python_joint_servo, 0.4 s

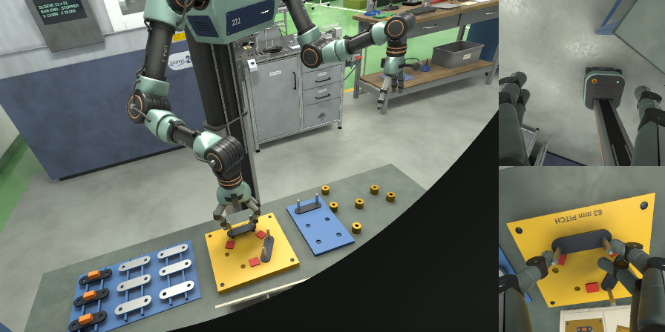R joints -10 32 96 32 -85 -49, 369 -407 73, 0 0 -100, 62 78 0, 59, tips 0 -42 145, 12 40 147, -12 27 145. L joints 18 4 97 5 -115 91, 497 260 210, 0 0 -100, 0 -100 0, 126, tips 0 75 145, 12 -74 147, -12 -74 147. Torso joints 945. Base. Camera 843 -761 680, -61 54 -58, 73 67 -14
right.servo_j([-0.169, 0.556, 1.669, 0.552, -1.483, -0.850])
right.gripper.move(0.059)
right.move_thumb(0.000, -0.042, 0.145)
right.move_index(0.012, 0.040, 0.147)
right.move_middle(-0.012, 0.027, 0.145)
left.servo_j([0.312, 0.076, 1.693, 0.080, -2.005, 1.581])
left.gripper.move(0.126)
left.move_thumb(0.000, 0.075, 0.145)
left.move_index(0.012, -0.074, 0.147)
left.move_middle(-0.012, -0.074, 0.147)
torso.move(0.945)
base.move(0.000, 0.000, 0.000)

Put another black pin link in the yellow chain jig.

right.servo_j([-0.167, 0.552, 1.663, 0.548, -1.480, -0.850])
right.gripper.move(0.044)
right.move_thumb(0.000, -0.035, 0.145)
right.move_index(0.012, 0.029, 0.146)
right.move_middle(-0.012, 0.027, 0.146)
left.servo_j([0.312, 0.075, 1.695, 0.079, -2.006, 1.581])
